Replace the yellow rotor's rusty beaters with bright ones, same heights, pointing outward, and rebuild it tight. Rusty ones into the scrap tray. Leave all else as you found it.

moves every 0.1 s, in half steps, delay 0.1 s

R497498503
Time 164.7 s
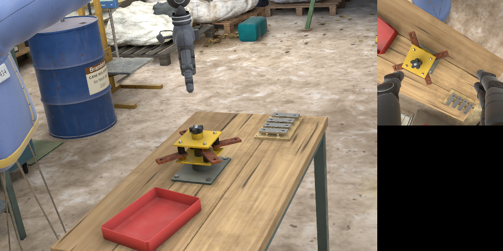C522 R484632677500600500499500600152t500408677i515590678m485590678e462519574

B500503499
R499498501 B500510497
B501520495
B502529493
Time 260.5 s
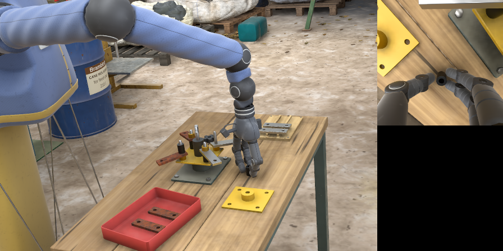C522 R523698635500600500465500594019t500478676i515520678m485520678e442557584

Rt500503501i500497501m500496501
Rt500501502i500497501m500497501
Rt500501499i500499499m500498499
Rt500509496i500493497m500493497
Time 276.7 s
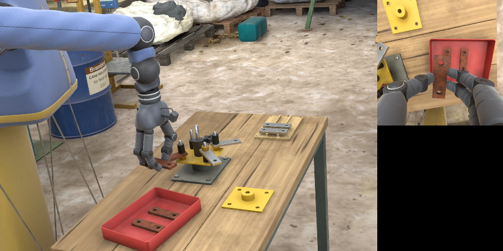C522 R457669593499600501438500421024t500476676i515523678m485523678e370547540

R489590469499494499500e497546492
R496564487e501546493
R496536499e501536496
R496512501499500499500e496520496
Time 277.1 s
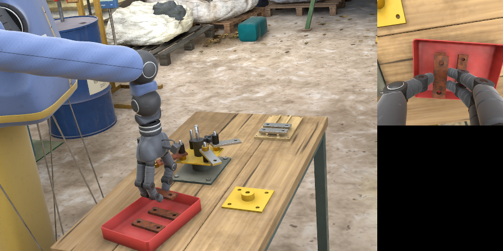C522 R456684588499600500440500420024t500476676i515523678m485523678e370556539

hold
hold
R500496503
hold
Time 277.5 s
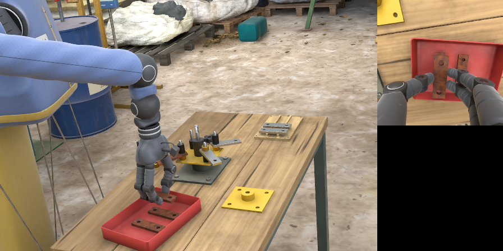C522 R456685588500600500441500420024t500476676i515523678m485523678e370556539

hold
R500494503
hold
hold
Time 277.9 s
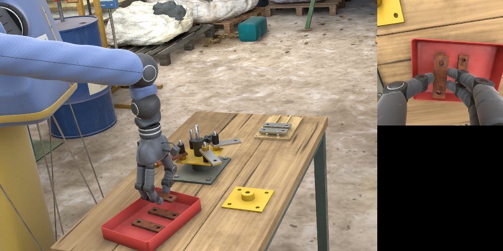C522 R456685588500600500441500420024t500476676i515523678m485523678e370556539

hold
R497508503
R496520501e500524497
R497532500e497538494
R499540501e501546496
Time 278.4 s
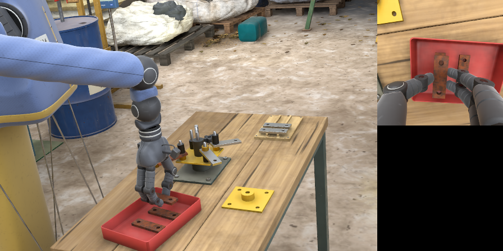C522 R456688588500600500441500420024t500476676i515523678m485523678e370560538

R497532503e504534499
R497520503e497524497
Re494516497
hold
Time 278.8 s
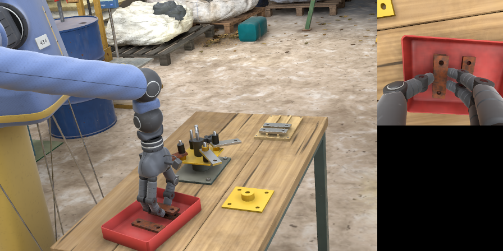C522 R456695588500600500441500420024t500476676i515523678m485523678e371566538

R500494503
hold
hold
R499496501
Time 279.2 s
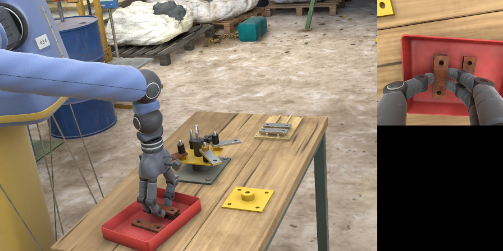C522 R456695588500600500441500420024t500476676i515523678m485523678e371566538

hold
R496496501
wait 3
Rt500510497i500492497m500492497
R499494501t500499500i500499500m500499500
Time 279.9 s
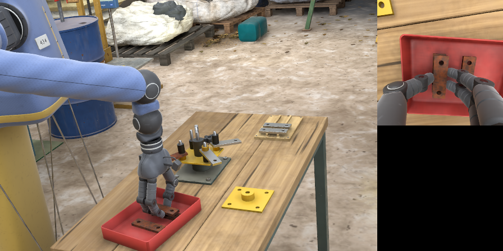C522 R456695588500600500441500420024t500476676i515523678m485523678e370566538

Rt500499500i500502500m500502500
Rt500498500i500503500m500503500
Rt500497500i500504500m500504500
Rt500497500i500504500m500504500
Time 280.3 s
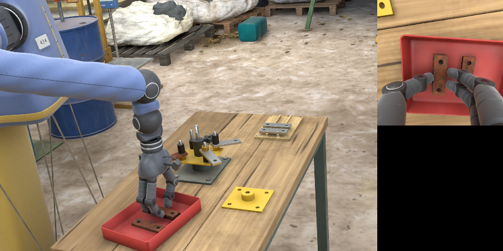C522 R456695587500600500441500420030t500473676i515526678m485526678e370566538

hold
R500492503i500501500
R503476506
R509454514
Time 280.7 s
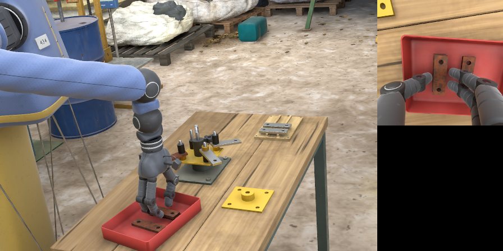C522 R456693588500600500441500420035t500471676i515528678m485528678e370565538

R527430535500498500500
R547416558500496500500t500499500e552460518
R565424579499496501500e583454530
R575438589499496501500e599458539
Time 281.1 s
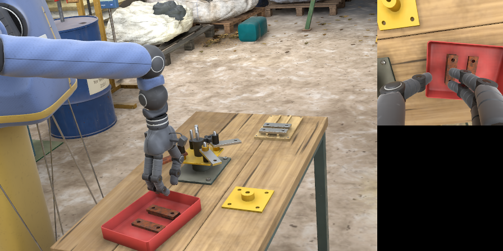C522 R465678599500600500442500418035t500471676i515528678m485528678e381557542

R581452595500496500500e608468548
R581460595500494500500e608474554
R581468597500494500500e603472558
R582474599501496499500
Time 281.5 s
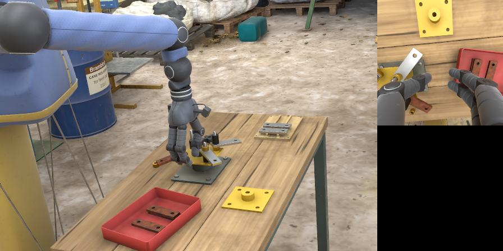C522 R481670617500600500445499417036t500470676i515528678m485528678e399551551

R584476600501496499500
R584480600500494500500
R582486602500494500500e598488580
R584490600500494497500
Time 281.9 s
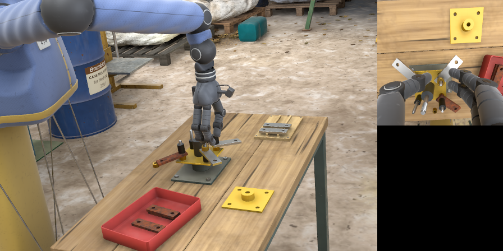C522 R499666639499600500448499415036t500470676i515528678m485528678e422547567

R584492600500494497500
R582496599501494499500
R584500600
R584504600500496497500e576506602
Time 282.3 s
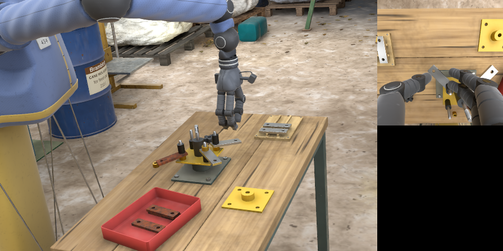C522 R520665664499600500452500412036t500470676i515528678m485528678e446547592

R584508600500494497500
R582512599500494497500
R581522597500494497500
R579530593
